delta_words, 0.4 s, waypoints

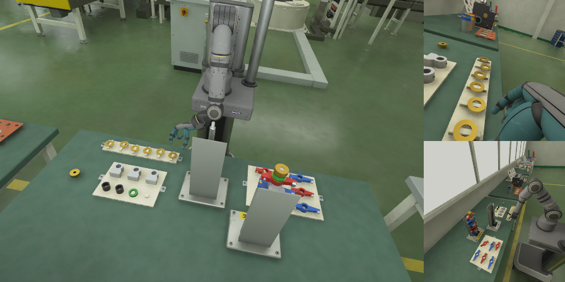R -80 661 709, -24 88 -41, -88 -2 48, 30, tips 13 10 105, 13 68 106, 5 37 62. Base. Camera 721, 7 66 75, 100 -10 0

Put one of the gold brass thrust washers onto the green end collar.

R left 15 down 25 near 22 tipaway 0 open 1t500500500i500500500m500500499
